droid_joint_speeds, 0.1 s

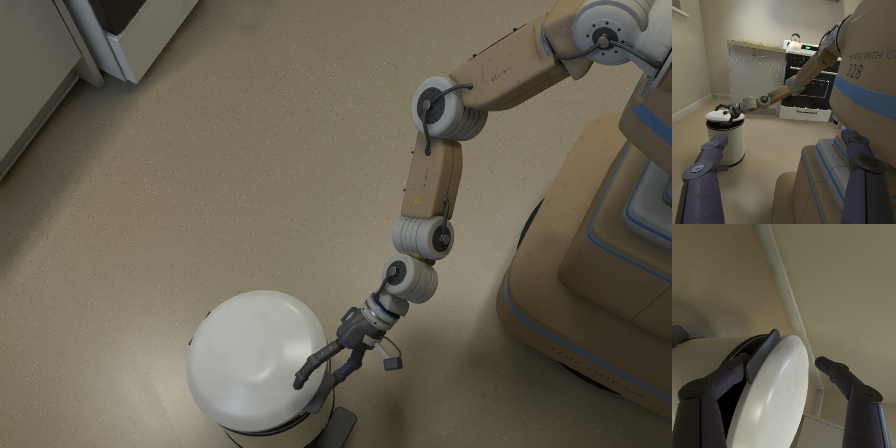R joints 34 38 -48 72 17 -34 75, 602 -437 435, 82 -26 -52, 40 -39 83, 73, tips 0 -46 146, 0 44 147. L joints 28 49 -17 126 -59 31 149, 298 101 707, -12 -98 -14, -98 9 17, 126, tips 0 75 146, 0 -74 147. Torso joints 178. Camera 810 -257 1869, -30 -19 -93, -50 87 -2

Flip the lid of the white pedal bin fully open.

[0.05, 0.30, 0.29, 0.73, -0.19, -0.87, -0.13, 0.43, 0.000, 0.000, 0.000, 0.000, 0.000, 0.000, 0.00, 0.00, 0.00, 0.00, 0.00, 0.00, 0.00, 0.00, 0.000, 0.000, 0.000, 0.000, 0.000, 0.000, 0.000]
